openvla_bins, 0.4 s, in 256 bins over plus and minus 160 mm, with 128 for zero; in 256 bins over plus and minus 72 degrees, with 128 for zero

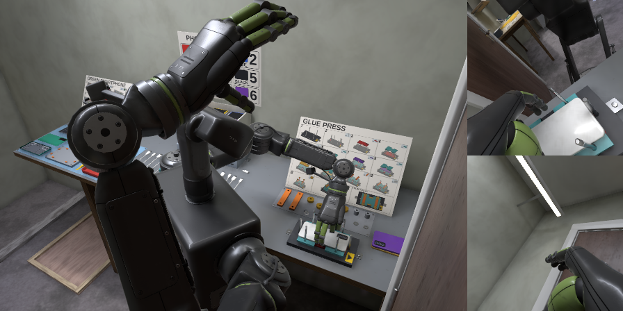R 35 -121 448, 73 -2 68, 28 -90 -33, 96, tips 15 -12 123, 21 106 124, 4 106 125, -13 107 122, -28 104 102. L 303 255 1140, 6 83 56, 48 -52 71, 84, tips 14 4 124, 24 -95 126, 6 -95 126, -10 -43 57, -22 -41 51. Base. Camera 920, -4 -83 -55

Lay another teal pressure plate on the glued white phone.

128 128 127 128 128 128 255 128 128 128 128 128 128 128 128 128 128 128 128 128 128 128 107 78 109 127 122 125 235 129 127 128 128 129 128 128 128 128 128 128 133 128 128 131 128 128 128
